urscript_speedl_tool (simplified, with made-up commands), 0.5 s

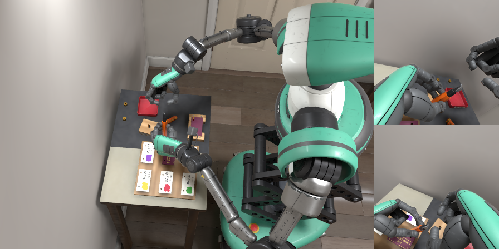R -40 1100 740, 3 88 -47, -100 2 -3, 13, tips 17 27 106, 17 67 107, 6 43 74, -10 40 66, -21 39 60. L -38 1168 696, -5 46 88, 100 0 6, 9, tips 16 -33 125, 25 -57 126, 7 -57 126, -10 -42 57, -20 -38 54. Base. Camera 1988, 3 85 52, 100 -4 0

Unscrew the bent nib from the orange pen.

right: speedl(in_tool([-0.001, 0.000, 0.028, 0.00, 0.00, 0.00]), a=5)
right: rq_move(220)
right: set_thumb([0.000, 0.000, 0.000])
right: set_index([0.000, 0.000, 0.000])
right: set_middle([0.000, 0.000, 0.000])
right: set_ring([0.000, 0.000, 0.000])
right: set_little([0.000, 0.000, 0.000])
left: speedl(in_tool([0.000, 0.000, 0.000, 0.00, 0.00, 0.00]), a=5)
left: rq_move(255)
left: set_thumb([0.000, 0.000, 0.000])
left: set_index([0.000, 0.000, 0.000])
left: set_middle([0.000, 0.000, 0.000])
left: set_ring([0.000, 0.000, 0.000])
left: set_little([0.000, 0.000, 0.000])
set_base([0.000, 0.000, 0.000])
